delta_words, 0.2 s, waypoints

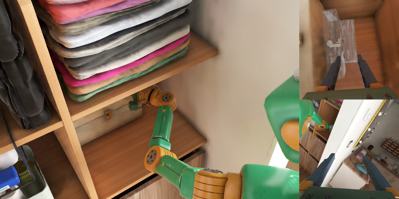R 612 598 453, -80 18 57, 47 -40 78, 80. L -163 678 826, -82 1 58, 1 -100 3, 44. Camera 1891, -4 69 72, 100 5 0

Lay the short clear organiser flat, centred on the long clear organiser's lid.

R right 0 tipaway 0 L down 1 tipaway 0 open 22
